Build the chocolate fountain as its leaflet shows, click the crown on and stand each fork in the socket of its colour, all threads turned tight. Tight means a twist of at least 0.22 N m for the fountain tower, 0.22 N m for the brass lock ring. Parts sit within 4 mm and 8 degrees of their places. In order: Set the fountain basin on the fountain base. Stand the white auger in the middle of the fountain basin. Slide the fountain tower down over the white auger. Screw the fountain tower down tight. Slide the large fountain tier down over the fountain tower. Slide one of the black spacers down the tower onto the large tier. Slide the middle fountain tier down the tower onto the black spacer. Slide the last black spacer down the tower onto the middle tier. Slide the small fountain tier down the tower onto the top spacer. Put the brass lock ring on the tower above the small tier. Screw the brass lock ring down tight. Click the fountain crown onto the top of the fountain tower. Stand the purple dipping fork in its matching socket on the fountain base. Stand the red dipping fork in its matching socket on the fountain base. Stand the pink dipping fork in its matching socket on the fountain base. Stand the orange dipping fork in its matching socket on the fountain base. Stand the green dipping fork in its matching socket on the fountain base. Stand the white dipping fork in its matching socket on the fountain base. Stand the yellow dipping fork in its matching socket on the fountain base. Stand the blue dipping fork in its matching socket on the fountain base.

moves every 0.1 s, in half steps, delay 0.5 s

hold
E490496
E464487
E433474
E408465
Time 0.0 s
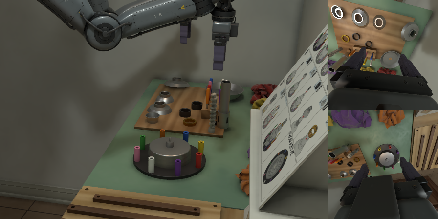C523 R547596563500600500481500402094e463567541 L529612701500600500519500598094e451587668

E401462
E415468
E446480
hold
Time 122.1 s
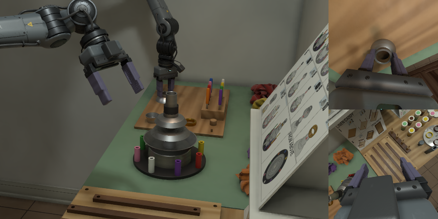C523 R482594489548577458434500425094e383556461 L509672695500600500417500444046e478536711

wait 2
L500484498
L501468494
L502456480
L500448458
L502438434
L503430413
L504428401
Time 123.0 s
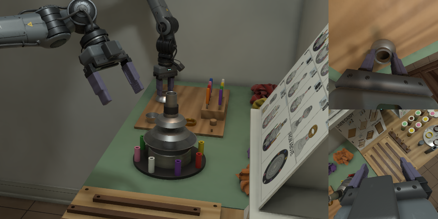C523 R482594489548577458434500425094e383556461 L509670695500600500417500444046e478535712

L503432397e531480481
L503434395
L503436391
L501442392
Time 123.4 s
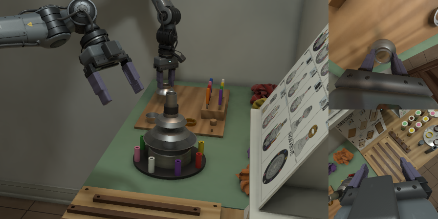C523 R482594489548577458434500425094e383556461 L510655681501600500417501444046e477527715

L503444389
L502444387
L504446387e560490423
L502450385e559490413
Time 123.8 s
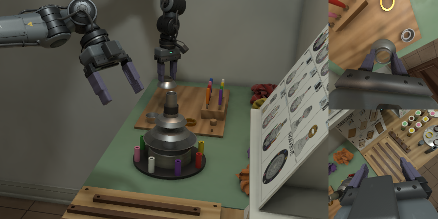C523 R482594489548577458434500425094e383555461 L510640657501600500417501444046e485524709

L504454385e554490405
L504456383e548492400
L504458381e545472390
L502462379e538466382
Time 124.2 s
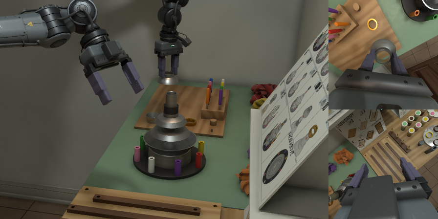C523 R482594489548577458434500425094e383555460 L511629635500600500417500444046e493524700

L502466381e528464379
L502474381e516470382
L504478385e506482385
Re500502500 L504488401
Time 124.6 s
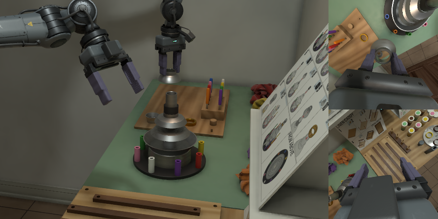C523 R482594489548577458434500425094e383555460 L512617606500600500417500444046e508519672

L502500426
L502512454
L500524480
L500528496
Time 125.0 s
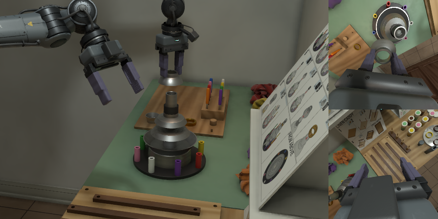C523 R482594489548576458434500425094e383555461 L512611579500600500417500444046e512513646

L500528500
L500518500
L500506500
hold
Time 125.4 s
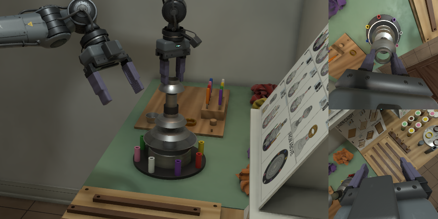C523 R482594489548577458434500425094e383555460 L513613568500600500417500444046e511515634

hold
hold
L500502500
L502506500
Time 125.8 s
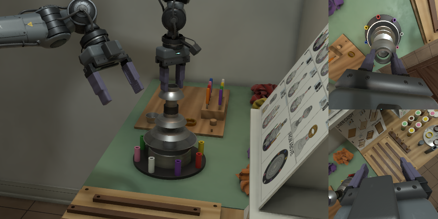C523 R482594489548577458434500425094e383555460 L513617568500600500417500444046e510518634

L500510498
L500512498
L500510500
L502510500
L502508500
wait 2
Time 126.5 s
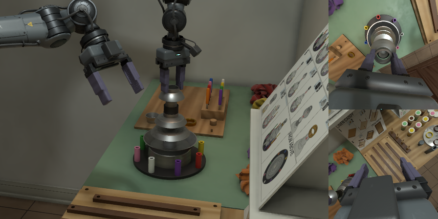C523 R482594489548577458434500425094e383555461 L513619567500600500417500444046e510519633

L500512500
L500526500
L498530500
L500530500
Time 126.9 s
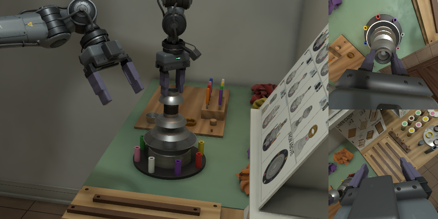C523 R482594489548577458434500425094e383555460 L513621567500600500417500444046e510520633

L500524500
L500514500
L500506500
hold
